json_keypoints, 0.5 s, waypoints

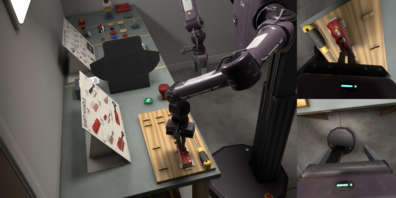R 254 -208 933, 0 17 -98, 17 -97 -17, 110. L 442 282 917, 0 0 -100, 93 -37 0, 7. Base. Camera 553 1126 1851, 0 -79 -62, -99 8 -10
{"right": {"points": [253.8, -228.6, 1051.5, 242.5, -144.6, 944.6, 264.8, -270.7, 922.1]}, "left": {"points": [441.9, 281.2, 1037.1, 454.8, 276.5, 917.2, 429.6, 286.6, 917.1]}, "base": [0.0, 0.0, 0.000]}

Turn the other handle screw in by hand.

{"right": {"points": [253.7, -229.1, 1051.4, 242.4, -144.9, 944.6, 264.7, -271.0, 922.0]}, "left": {"points": [441.6, 280.0, 1036.4, 462.0, 274.0, 916.4, 421.6, 286.3, 916.3]}}
